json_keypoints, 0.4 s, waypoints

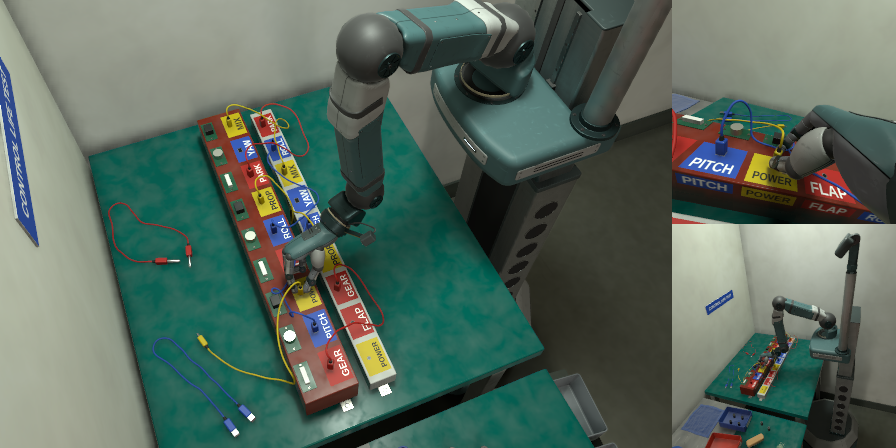R 526 151 97, 30 44 -85, 95 -24 21, 1, tips 15 35 124, 16 57 125, 7 46 63. Base. Camera 689 729 1226, -21 -51 -83, -92 38 0
{"arm": {"points": [490.3, 98.5, 199.0, 515.9, 153.4, 94.8, 535.7, 148.4, 99.1], "thumb": [15.5, 35.2, 124.3], "index": [16.1, 56.6, 125.4], "middle": [6.7, 45.6, 62.6]}, "base": [0.0, 0.0, 0.000]}

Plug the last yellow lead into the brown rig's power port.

{"arm": {"points": [501.6, 116.8, 208.6, 517.0, 151.6, 94.4, 536.6, 150.6, 98.5], "thumb": [14.0, 45.3, 121.3], "index": [17.7, 47.1, 122.4], "middle": [6.6, 44.5, 63.8]}, "base": [0.2, 0.0, 0.000]}
